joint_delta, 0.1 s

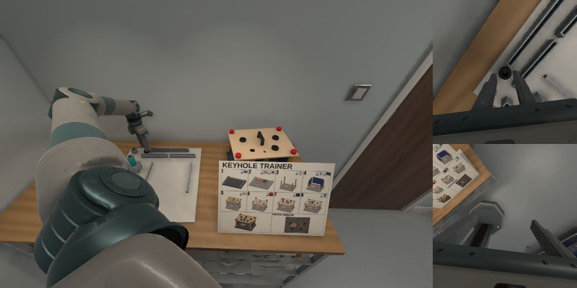R joints 130 47 -98 115 -57 97 -112, 467 -233 502, 0 0 -100, 0 -100 0, 128. L joints 43 89 -83 53 -64 59 -40, 299 893 53, 0 0 -100, 6 -100 0, 39. Torso joints 836. Base. Head 47 41. Camera 111 65 720, 51 55 -66, 74 -68 0

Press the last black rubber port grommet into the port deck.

R500500500500500500500500 L500500500501497499502500 B500500500
